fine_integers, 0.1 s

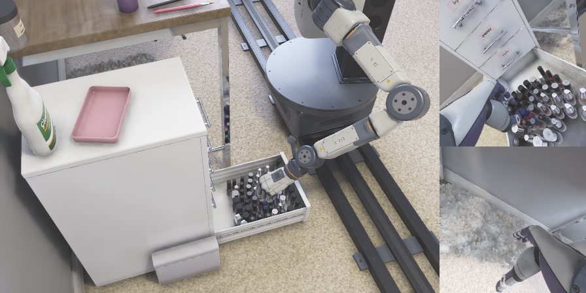R 610 -133 342, 0 0 -100, 100 0 0, 96, tips 15 -12 123, 21 106 124, 4 106 125, -13 107 122, -28 104 102. L 263 522 161, 11 4 -99, -97 -22 -11, 12, tips 15 -27 124, 15 -66 126, 6 -44 74, -10 -40 66, -21 -39 60. Base. Camera 397 1309 1376, 1 -64 -77, -100 2 -3
61041,-13342,34196,22215,22210,-5,9600,1497,-1202,12307,2111,10563,12425,396,10632,12533,-1253,10667,12163,-2814,10435,10223,26282,52216,16133,-23790,18996,-891,1248,1477,-2721,12404,1491,-6587,12561,633,-4351,7436,-988,-3995,6595,-2093,-3941,5969,0,0,0

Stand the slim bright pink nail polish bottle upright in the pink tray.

61035,-13344,34181,22218,22213,1,9600,1492,-1200,12307,2112,10562,12425,393,10631,12533,-1256,10666,12164,-2816,10434,10224,26634,52338,14783,-23862,19223,-830,1295,1474,-2723,12394,1450,-6676,12582,627,-4341,7434,-999,-4001,6526,-2130,-3943,5894,-1,3,3
